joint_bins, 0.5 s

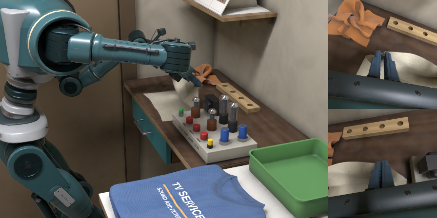R joints 82 28 -101 103 -147 70 -91, 568 -76 913, 72 2 -70, 2 -100 -1, 3. L joints 21 -5 -23 105 -17 -81 22, 566 92 918, 77 3 -64, 3 -100 -1, 9. Torso joints 395. Base. Camera -286 -1537 1567, 40 82 -41, 90 -44 -1

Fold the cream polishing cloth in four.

116 128 119 137 95 134 149 10 105 136 121 134 112 160 142 18 128 128 128 128
